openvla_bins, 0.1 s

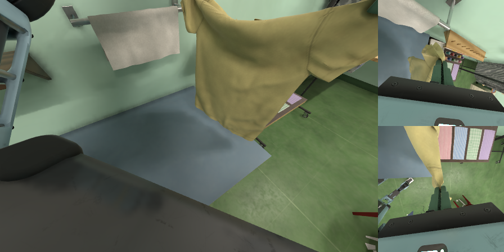R 297 -189 190, 10 46 88, 69 -67 27, 4. L 21 -393 356, 17 6 98, 72 -69 -8, 3. Base. Head 20 52. Camera 518, 0 -62 -78

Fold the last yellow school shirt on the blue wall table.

126 128 129 129 132 132 15 131 123 132 134 133 133 0 128 128 128 128 128
